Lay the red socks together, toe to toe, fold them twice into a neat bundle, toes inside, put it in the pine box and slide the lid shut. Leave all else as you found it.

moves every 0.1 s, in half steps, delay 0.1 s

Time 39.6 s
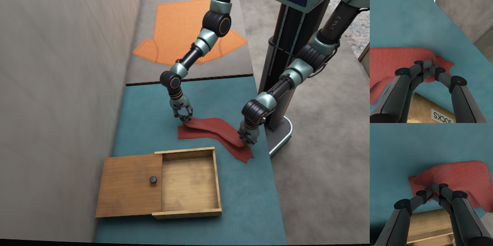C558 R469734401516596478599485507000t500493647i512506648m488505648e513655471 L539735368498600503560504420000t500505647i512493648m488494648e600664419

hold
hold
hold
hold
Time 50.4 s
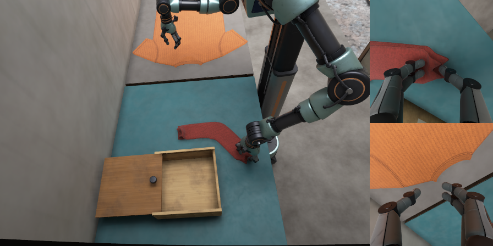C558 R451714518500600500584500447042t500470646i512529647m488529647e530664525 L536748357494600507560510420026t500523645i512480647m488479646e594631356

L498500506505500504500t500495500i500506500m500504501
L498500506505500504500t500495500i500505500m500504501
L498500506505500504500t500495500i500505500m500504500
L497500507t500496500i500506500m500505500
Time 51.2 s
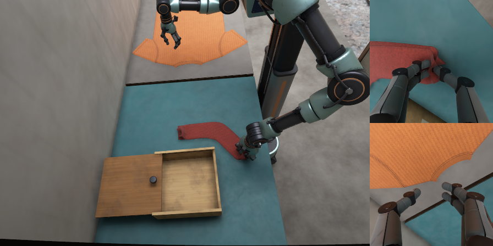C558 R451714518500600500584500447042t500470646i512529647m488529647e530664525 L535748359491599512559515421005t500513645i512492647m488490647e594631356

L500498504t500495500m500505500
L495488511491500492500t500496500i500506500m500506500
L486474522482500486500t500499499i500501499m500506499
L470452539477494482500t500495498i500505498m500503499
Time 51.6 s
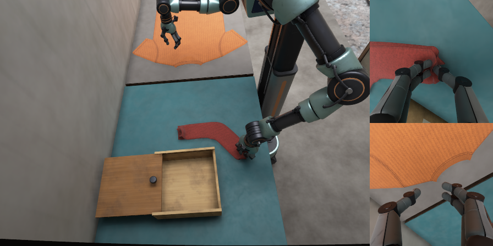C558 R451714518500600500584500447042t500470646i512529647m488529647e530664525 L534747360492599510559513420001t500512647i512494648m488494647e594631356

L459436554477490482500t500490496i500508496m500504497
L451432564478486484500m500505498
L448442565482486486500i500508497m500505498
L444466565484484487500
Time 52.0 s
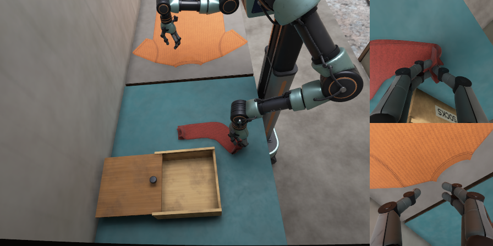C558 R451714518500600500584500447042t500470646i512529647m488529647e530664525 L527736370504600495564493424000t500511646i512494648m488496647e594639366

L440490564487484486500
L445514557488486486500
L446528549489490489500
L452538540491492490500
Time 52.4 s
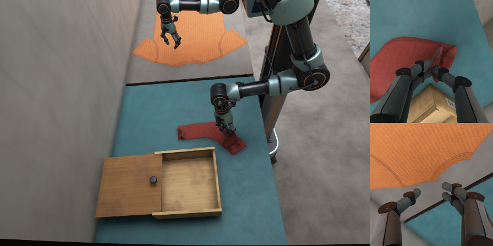C558 R451714519500600500585500447042t500470646i512529647m488529647e530664525 L515733382515598486571480432000t500511646i512495648m488496647e584656392

L456540538492492492500
L462536532492492492500
L469530526493492495500
L482516516497496497500
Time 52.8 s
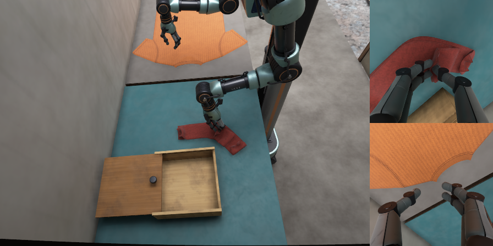C558 R451714519500600500584500447042t500470646i512529647m488529647e530664525 L506741390522596481573471438000t500511646i512495648m488496647e569662407

hold
hold
hold
L503500499
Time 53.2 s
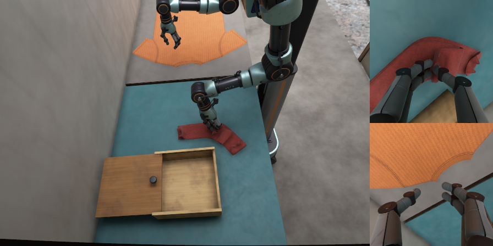C558 R451714519500600500584500447042t500470646i512529647m488529647e530664525 L503743392524595480574469440000t500511646i512495648m488496647e565663409

Li500507497m500504498
L496496505t500498498i500500498m500497499
L490492509t500510499i500486499m500485500
L488492512t500519499i500481499m500477500
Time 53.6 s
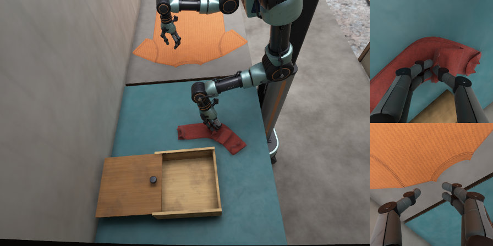C558 R451714519500600500584500447042t500470646i512529647m488529647e530664525 L503743392524595480574469440000t500511646i512494648m488495647e564663410

L488492512t500519500i500478500m500479500
L490492509t500511500i500486500m500487500
L490492509499500502500
L480496517504500506500
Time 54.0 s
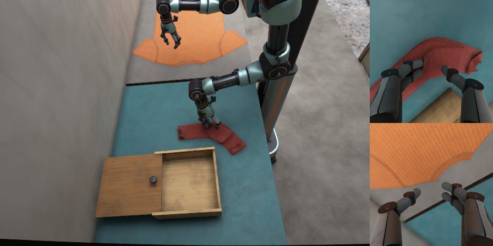C558 R451714519500600500584500447042t500470646i512529647m488529647e530664525 L500741395524595480574469440039t500529646i512473647m488473647e562663412

L467498527510500513500
L457500534513500516500
L447500538515496520500
L438496523514482519500
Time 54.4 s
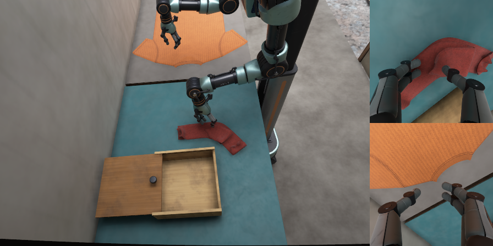C558 R451714519500600500584500447042t500470646i512529647m488529647e530664525 L494741400517597485576478438042t500530646i512471647m488471647e560663414

L433492499508464517500
L427488477505450513500
L425488468504444511500
L424486463504440511500
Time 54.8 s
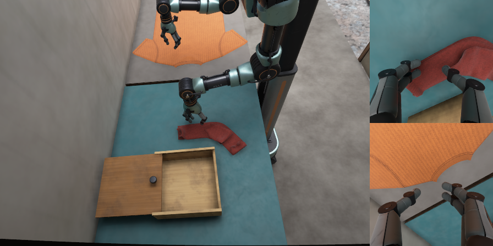C558 R451714519500600500584500447042t500470646i512529647m488529647e530664525 L479740402508600495589491456042t500530646i512471647m488471647e552664410

L430488466504440511500
L442500473502448510500
L456514481501460507500
L474528489501478503500
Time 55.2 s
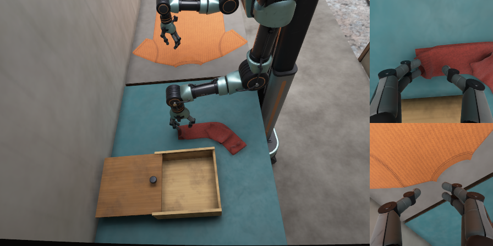C558 R451714518500600500584500447042t500470646i512529647m488529647e530664525 L464739395502600499600498496042t500530646i512471647m488471647e541664402

L488534493501492498500
L497536497
L500530500501502498500
L502518501
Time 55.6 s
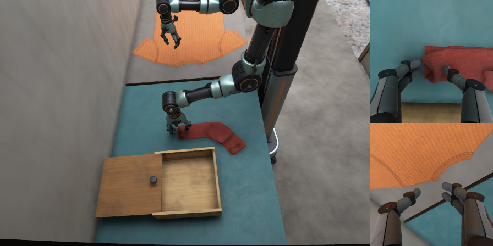C558 R451714519500600500584500447042t500470646i512529647m488529647e530664525 L460746393503600500600497506042t500530646i512471647m488471647e535663400

L502504501500500500500
hold
hold
L502478501
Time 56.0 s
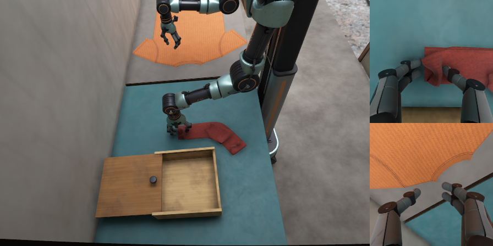C558 R451714519500600500584500447042t500470646i512529647m488529647e530664525 L460748393503600500600497505042t500530645i512471647m488471647e533663400

L504454500
L519434495500502500500
L540430489500508500500
L565450480500524500500
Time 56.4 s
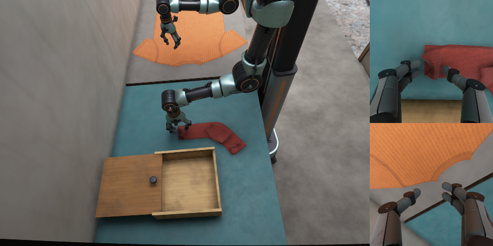C558 R451715519500600500584500447042t500470646i512529647m488529647e530664525 L461740393503600500600497505042t500530646i512471647m488471647e537664399

L584476473499540502500
L596494469502548501500
L602498465502548501500
L602500465500544500500
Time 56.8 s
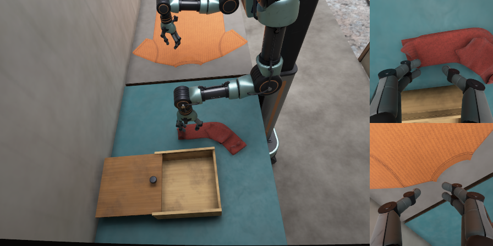C558 R451714519500600500585500447042t500470646i512529647m488529647e530664525 L477734388502600500598498481042t500530646i512471647m488471647e554664394

L604500466500544500500
L606500467502544501500
L606500465502544501500
L606500467501544503500
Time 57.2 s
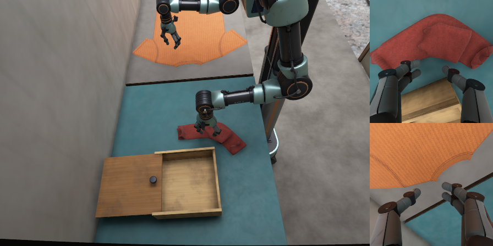C558 R451714519500600500584500447042t500470646i512529647m488529647e530664525 L498734380501600499587499451042t500530646i512471647m488471647e575657382

L601500467499544502500
L596504469500542500500
L578512475502536501500
L553526483502524501500
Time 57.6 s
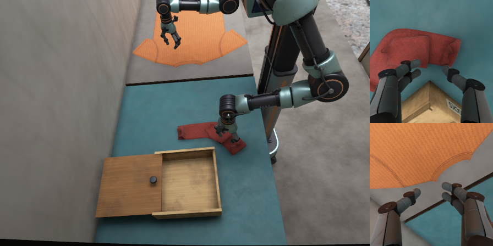C558 R451714518500600500584500447042t500470646i512529647m488529647e530664525 L519734373500600499567500426042t500530646i512471647m488471647e591643368

L527536492
L509538499
L502536501
L500534500
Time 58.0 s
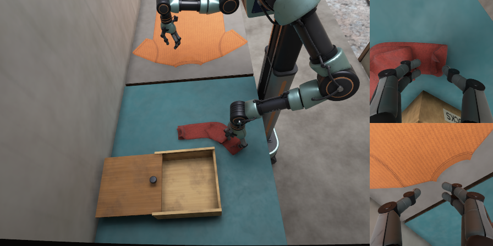C558 R451714518500600500584500447042t500470646i512529647m488529647e530664525 L526741371500600500559500419042t500530646i512471647m488471647e593641368

L502530501501500503500
L502518501
hold
hold
